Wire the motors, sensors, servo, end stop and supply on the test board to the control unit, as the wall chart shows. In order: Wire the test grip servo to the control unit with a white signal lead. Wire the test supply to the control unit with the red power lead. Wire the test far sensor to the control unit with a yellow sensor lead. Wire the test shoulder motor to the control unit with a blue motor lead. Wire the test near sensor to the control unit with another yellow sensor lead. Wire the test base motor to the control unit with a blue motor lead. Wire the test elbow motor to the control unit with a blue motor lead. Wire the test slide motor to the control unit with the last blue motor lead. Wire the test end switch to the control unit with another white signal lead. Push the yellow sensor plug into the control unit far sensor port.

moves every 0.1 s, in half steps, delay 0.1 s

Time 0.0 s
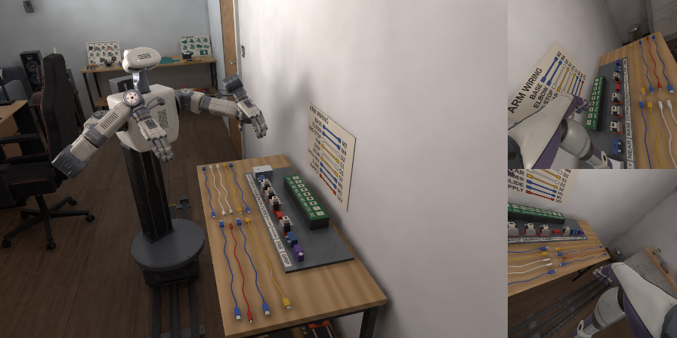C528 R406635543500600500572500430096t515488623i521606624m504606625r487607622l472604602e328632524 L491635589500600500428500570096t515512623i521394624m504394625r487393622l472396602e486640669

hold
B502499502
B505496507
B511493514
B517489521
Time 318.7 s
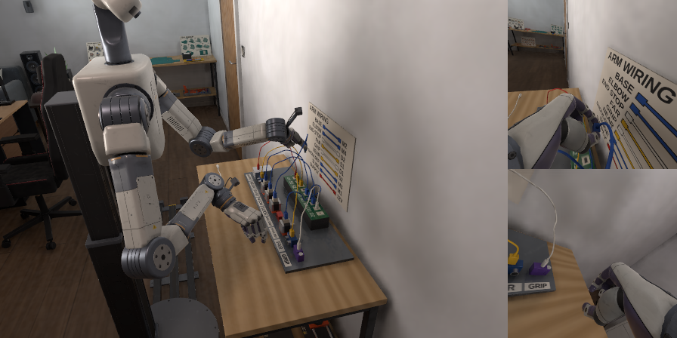C528 R497672456525594476583467455012t515528624i515566625m506543574r490540566l479539559e432637402 L547642561569571516522501403003t512466624i520442625m506455563r490457556l478458551e446632559

L503584497e487510494
L498582499500500500500t508478492e485512493
L496580499t505480493i499519492e492506504
L496578499t504487496i498513495m500500499e499502510
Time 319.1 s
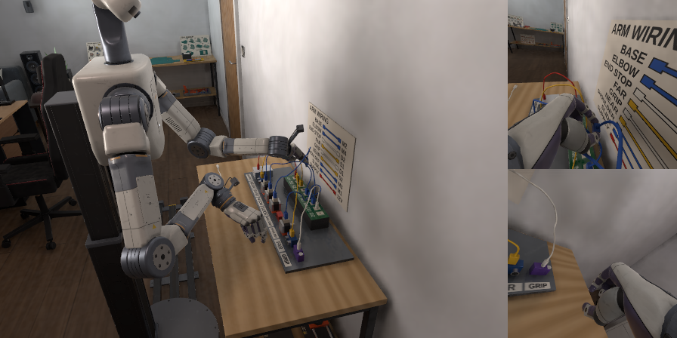C528 R497672456525594476583467455012t515528624i515566625m506543574r490540566l479539559e432637402 L548659560569571516522501403003t513466624i520442625m506455563r490457556l478458551e444633558

L497572501t503489497i498510496e500500506
L497566501e497502495
L496562499e497502491
L497554497e500500492
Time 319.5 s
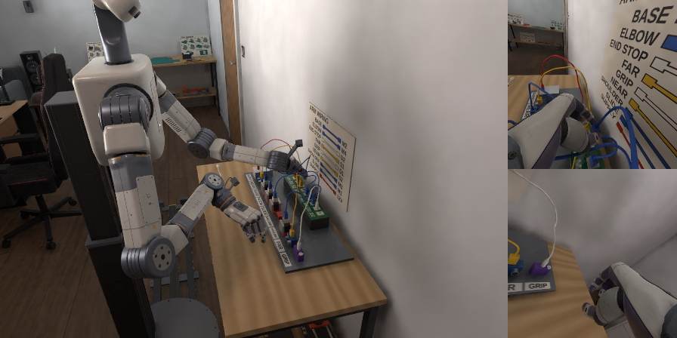C528 R497672456525594476583467455012t515528624i515566625m506543574r490540566l479539559e432637401 L547673560569571516522501403005t513467624i516440625m506455562r490457556l478458551e444633558

L497542497e504496499
L498528499e507494504
L499518502e506496506
Le503498505
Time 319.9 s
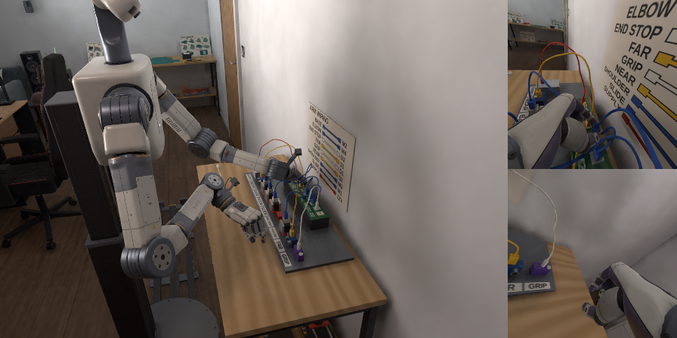C528 R497672456525594476583466455012t515528624i515566625m506543574r490540566l479539559e432637401 L547680560569571516522501403005t513467624i516440625m506455562r490457556l478458551e445632558

L500504500
hold
hold
hold
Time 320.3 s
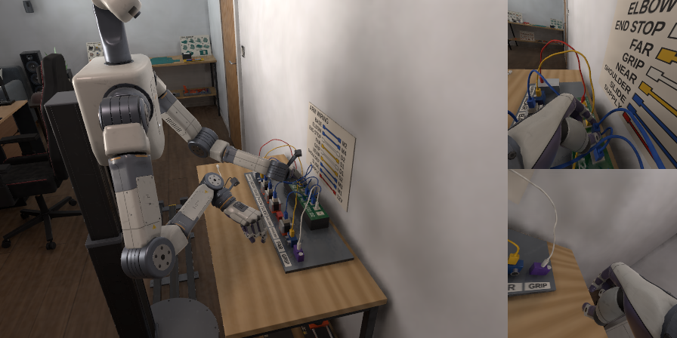C528 R497672456525594476583467455012t515528624i515566625m506543574r490540566l479539559e432637401 L547681560569571516522500403005t513467624i516441625m506455562r490457556l478458551e445632558

hold
L499502502496496499500
L497506501492490500500
L497510503492490500500
L499510502494492500500e511492499
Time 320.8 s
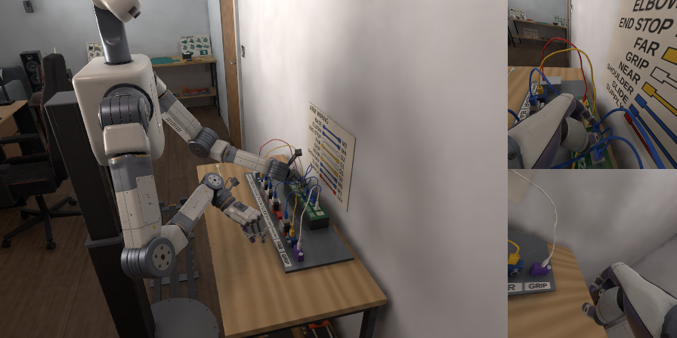C528 R497672456525594476583466455012t515528624i515566625m506543574r490540566l479539559e432637401 L546682560568571516526497404005t513467624i516441625m506455562r490457556l478458551e445632557

L499510502e511492505
L501508503e508492507
L500510500e505496504
L500508500
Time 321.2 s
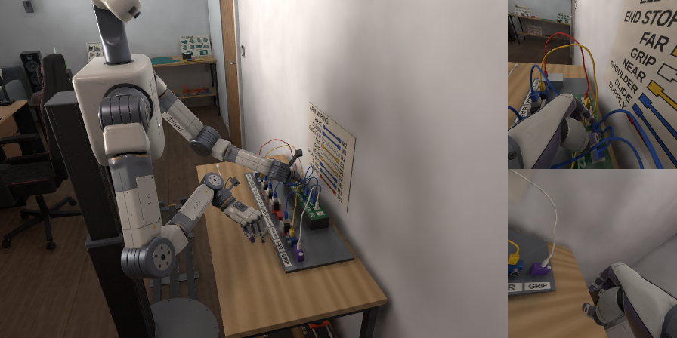C528 R497672456525594476583467455012t515528624i515566625m506543574r490540566l479539559e432637401 L546684561568571517529495404005t513467624i516441625m506455562r490457556l478458551e447631558

L498508499
L500508500
hold
Lt502487496i502512496
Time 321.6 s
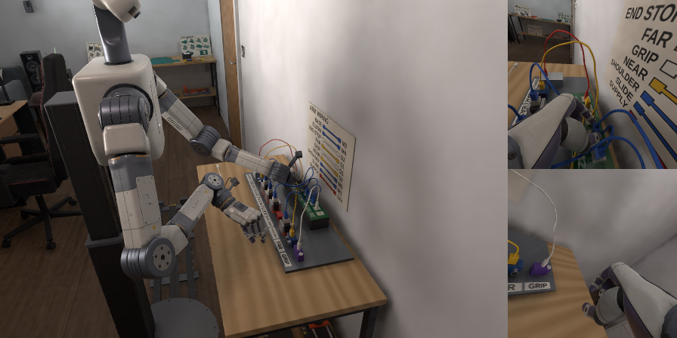C528 R496672456525594476583467455012t515528624i515566625m506543574r490540566l479539559e432637401 L546685561568571517528495404005t514467624i516441625m506455562r490457556l478458551e447630558

Lt503484495i503515495
Lt503482494i503517494
L500502500t503480493i503519493
Lt503477492i503521491
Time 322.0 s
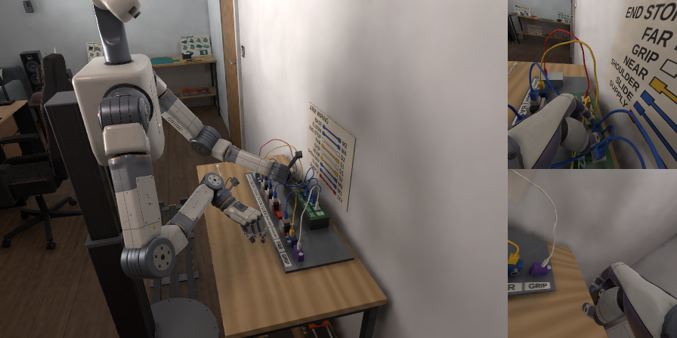C528 R496672456525594476583467455012t515528624i515566625m506543574r490540566l479539559e432637401 L546686561568571517528495404005t514467624i517441625m506455562r490457556l478458551e447630558

Lt503475491i503523490
L500504500t503475490i503524489
L500510500t503477491i501523490
L499514502t503474489i501525488e506494502
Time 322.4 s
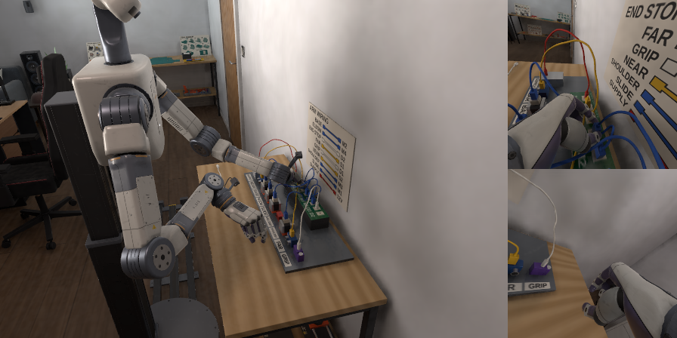C528 R496672456525594476583467455012t515528624i515566625m506543574r490540566l479539559e432637401 L546686560568571517528495404004t515467624i519441625m506455562r490457556l478458551e447630557

L499518502t503471487i501528486e510492503
L499520504t503470487i501529485e509492505
L499520502e508494502
L497520501i504530485e504496499
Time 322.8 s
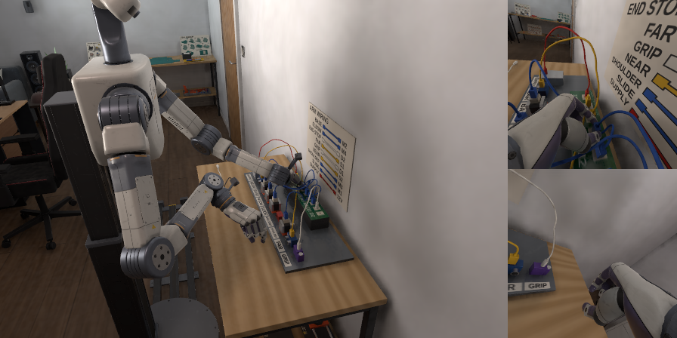C528 R496671456525594476583466455012t515528624i515566625m506543574r490540566l479539559e432637401 L546687560569571517529495404004t515466624i517441625m506455562r490457556l478458551e449629558

L500518500e503498497
L500516500
hold
hold
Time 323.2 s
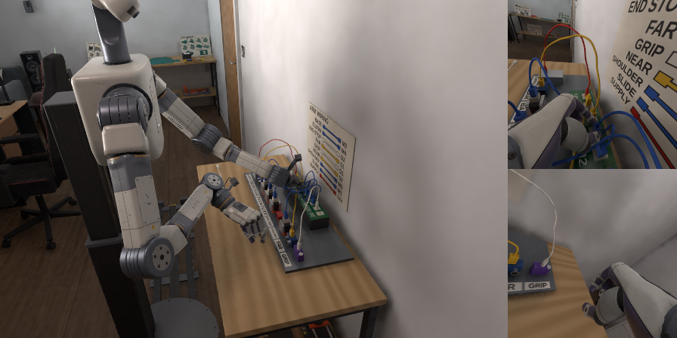C528 R496671456525594476583466455012t515528624i515566625m506543574r490540566l479539559e432637401 L546688560569571517529495404004t515466624i517441625m506455562r490457556l478458551e450628558

L499504502
L501496503
L501494503
hold
Lt504476491i504523490
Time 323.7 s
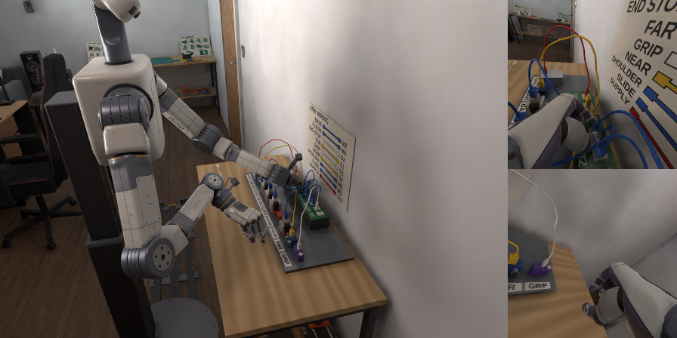C528 R497672456525594476583467455012t515528624i515566625m506543574r490540566l479539559e432637401 L546688561568571517528495404004t514467624i516441625m506455562r490457556l478458551e449629559

Lt503480493i503519493
L500498500t504477491i504522491
Rt500502500i500497500 Lt503479493i503519493m500500501r500500501
Rt501509498i501491498m500500498r500500498l500501499 Lt502490496i501509496m500501505r500500503l500501501
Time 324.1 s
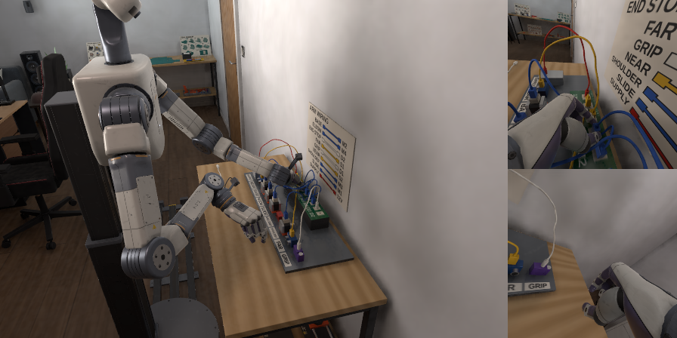C528 R497672456525594476583467455012t515528624i515566625m506543574r490540566l479539559e432637401 L546688561568571517529495404004t514467624i516441625m506455562r490457556l478458551e449629559

Rt500503499i500496499m500501500r500500499l501500500 Lt501501499i499498499m500502509r500502508l500501505
Rt501509497i501491497m500500498r500500498l501500498 Lt502505500i500494500m500501510r500501506l501502505
Rt500499500i500501500m500500501r500500501l500500501 Lt502505500i499493500r500501503
Rt500504499i500496499m500500499r500500499l500500499 Lt502505501i499494501m500500502r500500502l500500502
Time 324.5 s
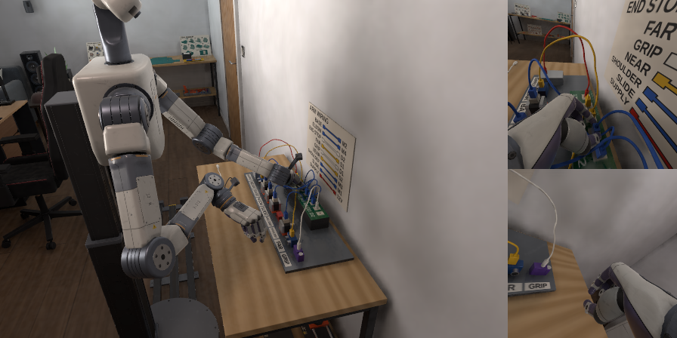C528 R497672456525594476583467455002t516534623i516559624m506544573r490540565l479539559e432637401 L546688561568571517529495404007t514469624i516438625m507457571r490459562l478460555e449629559

Rt500507498i501493498m500500497r500500497l500500497 Lt501505501i499495501m500500502r500500502l500500502
Rt500506498i501493498r500500497l501500497 Lr500500502
Rt499492503i498509503m500500502r500500502l500500502 L496500499r500500502l500500502
Ri498511503m500500502 L486496498r500501502
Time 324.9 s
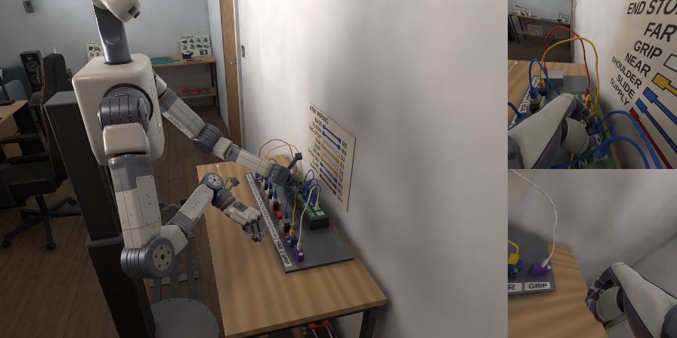C528 R496672456525594476583466455000t516540621i517553622m507543570r490540563l479539556e432637401 L546687561568571517529495404011t516471624i515435625m507457574r490459564l478460558e449629559

R499502502497498501500m500500502r500500502l500500502 L477488493502502501500t499504501r500501502
R497502503495496503500m500500502r500500501l500500501 L472476489504504499500i500499500l501501501
R496504505494494505500 L467456479506508500500t499499500i500501500
R496504507492494504500 L456434465506508500500t499497499i500502499r500500499
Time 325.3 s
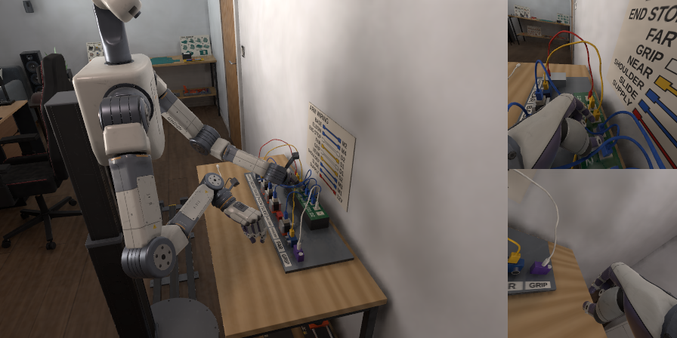C528 R496672457525594475584467457008t515530624i515563625m507543573r490540566l479539559e432637402 L542685559568571517527497404016t516475625i515432626m507457575r490460567l478460559e446631562

R495506509492492506500 L448418450504508499500e473514525
R493506508489492507500e497506510 L447412442e483508514
R493508508489490507500e490508512 L449410440502502501500e494504500
R495508509489490507500e488508513 L452412437e500504487
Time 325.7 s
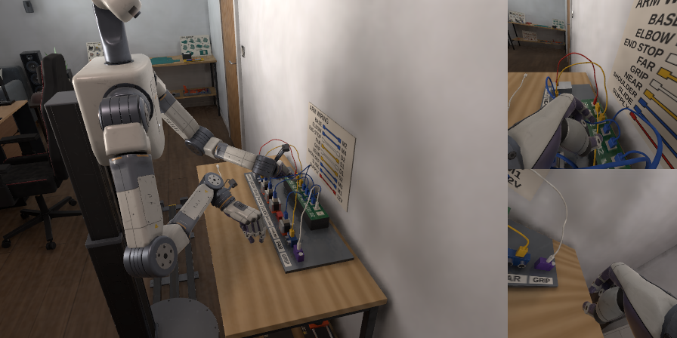C528 R495673458522593471587468463008t515530625i515563625m507543575r490540566l478539560e433637403 L533670551569571516522499403012t515472624i515434625m507457575r490460566l479461560e440634567

R496508507489490507500e493506510 L452412437e503502476
R495506509489490507500 L451412435e493512454
R493508508490490505500 L448414438501502503500e464528420
R493508508490490505500e497506510 L439416446505506506500e437538393
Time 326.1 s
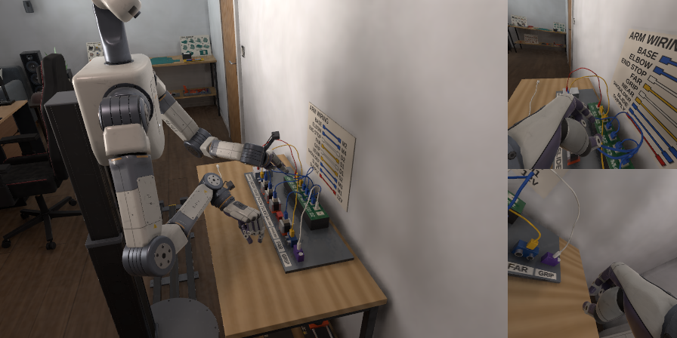C528 R494674459520592466591470471008t515530625i515563625m507543575r490540566l478539560e431639405 L523652539569571515522500402012t515472624i515434625m507457575r490460566l479461560e439635563

R493508508489492507500e490508514 L431432472510510514500e426536408
R493506508489492507500e487508515 L429458505516516522500e431528453
R495506511489490507500e492506512 L434482530520520525500e439524496
R496508511489490507500 L441498542519522527500e443520520
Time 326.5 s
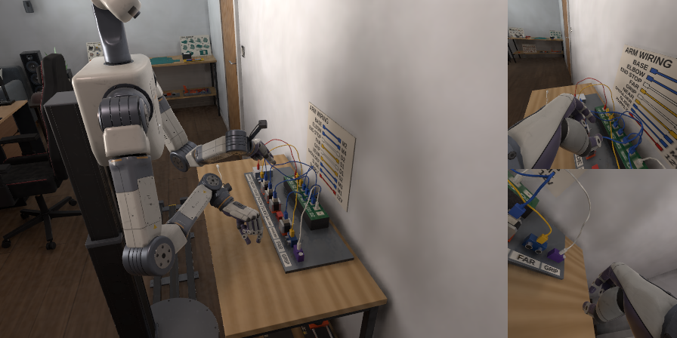C528 R493676461518590460594472479008t515530625i515563625m507543575r490540566l478539560e430640407 L510639532563576514514507401012t515472624i515434625m507457575r490460566l479461560e427642547

R495508511489490507500 L445506544518524529500e448518532
R495508509489490507500 L447508544518524529500e453514538
R493508508489490507500 L450514541519522527500e450512533
R493506508489490507500 L457518539519522527500e442512518
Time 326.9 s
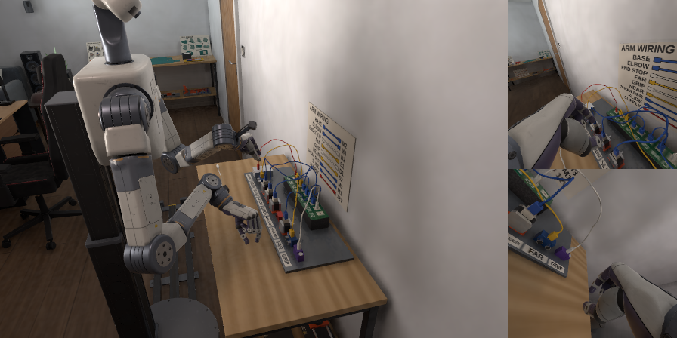C528 R492677463517587455596475488008t515530625i515563625m507543575r490540566l478539560e430641409 L498640541550585515495520402012t515472624i515434625m507457575r490460566l479461560e416646552

R493506508489490507500 L463526537518522529500e436510503
R495508509489490507500e495504511 L468532534518524529500e443506514
R495508509489492507500e487508515 L471536533518524529500
R493508510489492507500e485508514 L473538533519522527500
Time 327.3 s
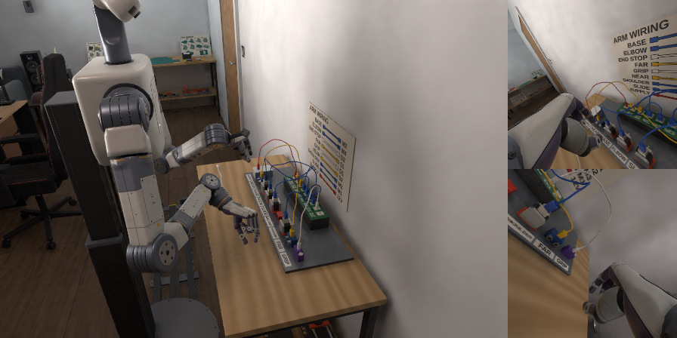C528 R490678464516585449598479496008t515530625i515564625m507543575r490540566l478539560e431641410 L490645548536592519475529407012t515472624i515434625m507457575r490460566l479461560e405647555

R493508510489490507500e492506512 L473540533518522529500
R495508509489490507500 L473540532518522529500
R496508507489490507500 L472538531516524528500e465496537
R493508508489490507500 L472538529516524528500e452498519
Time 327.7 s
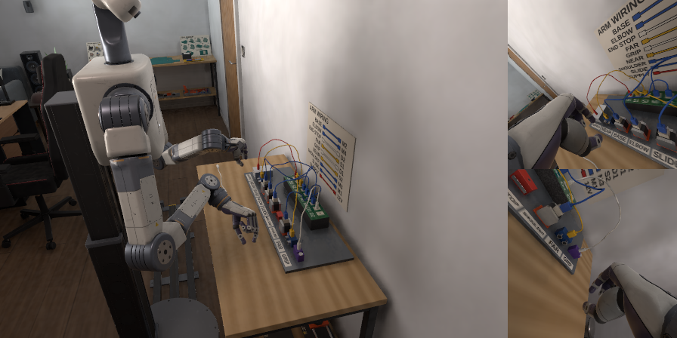C528 R489680466515581444599484504008t515530625i515563625m507543575r490540566l478539560e429642413 L483652555521594527455533417012t515472624i515434625m507457575r490460566l479461560e399647565

R493508508489490507500 L472540531518524529500e443498501
R493508508490490505500 L472540531519522527500e451494510
R493508508490490505500 L472540531519522527500
R493510510489490507500 L473540532516524528500
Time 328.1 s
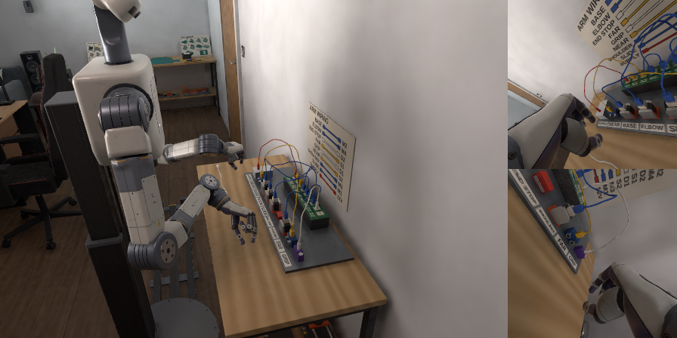C528 R488681467516578439599489512008t515530625i515564625m507543575r490540566l478539560e431643414 L477660561507593536436532430012t515472624i515434625m507457575r490460566l479461560e389646568

R494512513489492507500 L473542532516524528500
R494514513489492507500 L473540532516524528500
R494518513489490507500 L472540531518522529500
R492526512491490508500 L472540531518522529500
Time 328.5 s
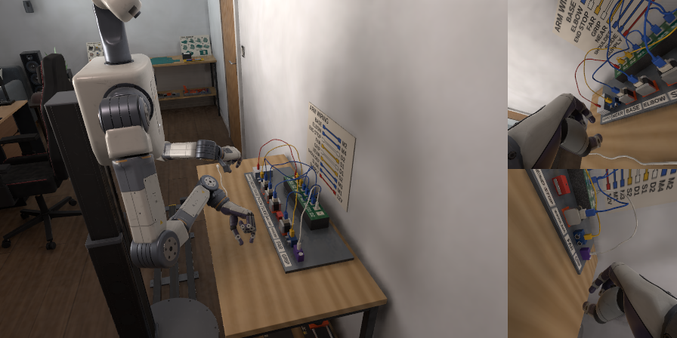C528 R487683469516574434598495518008t515530625i515564625m507543575r490540566l478539560e431643416 L472668568496589546420525445012t515472624i515434625m507457575r490460566l479461560e384644577

R494532513494494506500 L472540531517524526500
R496532513495496503500 L472540529516524528500
R496530513 L470544530516524528500
R497528510 L470548528516524528500
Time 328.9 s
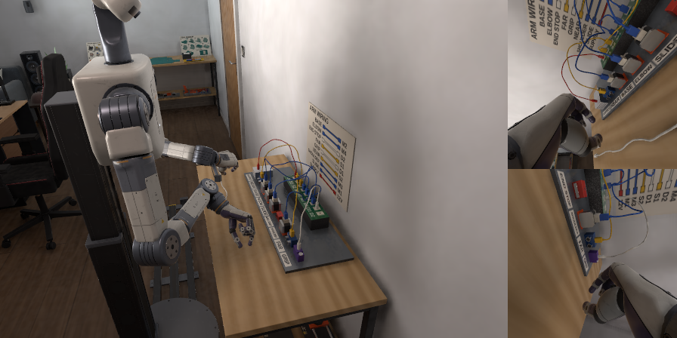C528 R485689471516571431597500523008t515530625i515564625m507543575r490540566l478539560e431644419 L465676574488581558409514462012t515472624i515434625m507457575r490460566l479461560e380640585

R498524508 L475558520516520524500e496486528
R498518506 L484572503511514518500
R499514504 L494572494507510511500
L499554489
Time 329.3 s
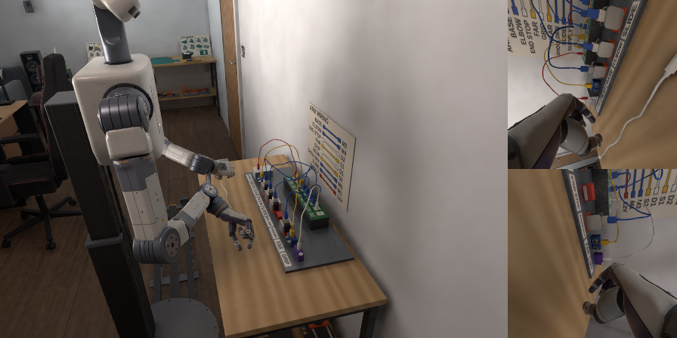C528 R485694473517570431597500524008t515530625i515563625m507543575r490540566l478539560e431645422 L460687579484572568403502475012t515472624i515434625m507457575r490460566l479461560e379638590

R500504500 L500532492
R499502502 L502514494
L501504498
hold
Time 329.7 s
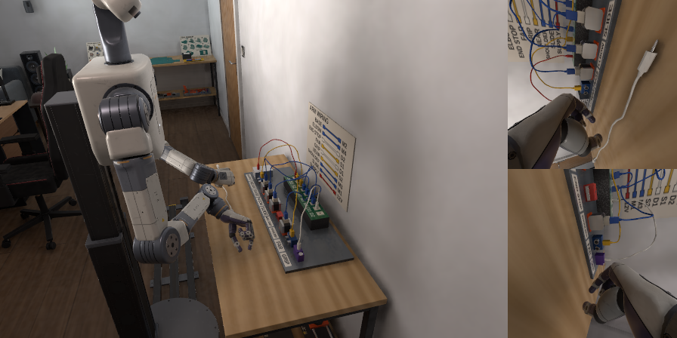C528 R485695474517571431597500524008t515530625i515564625m507543575r490540566l478539560e431645422 L460695577484570569403500478012t515472624i515434625m507457575r490460566l479461560e380639587

hold
hold
B500506500
B500517500
B500530500
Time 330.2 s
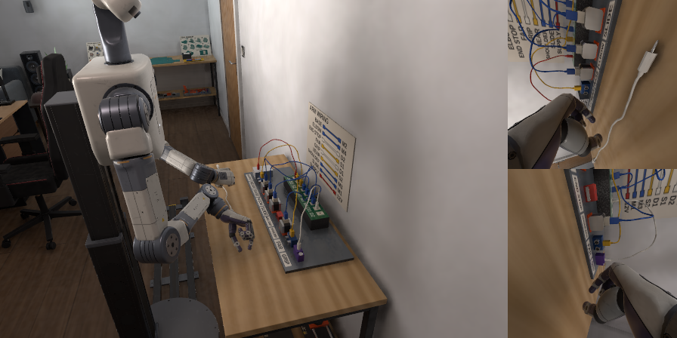C528 R485695474517571431597500524008t515530625i515564625m507543575r490540566l478539560e430645423 L460695578484570569403500478012t515472624i515434625m507457575r490460566l479461560e380639588

B500541500
B500550500
B500557500
B500562501
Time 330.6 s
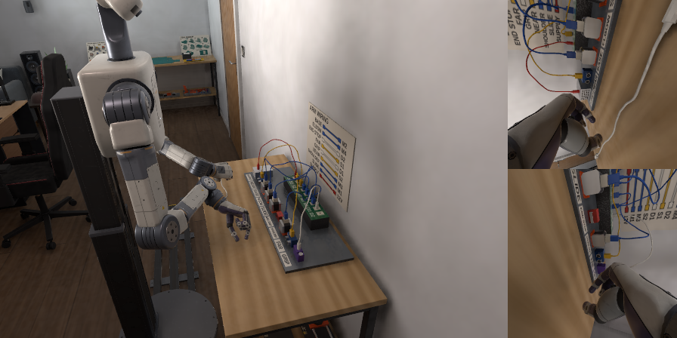C528 R481695491517571431597500524008t515530625i515563625m507543575r490540566l478539560e427645439 L457695594484571569403500478012t515472624i515434625m507457575r490460566l479461560e376639604

B500563501
B500564500
B500561500
B500557500
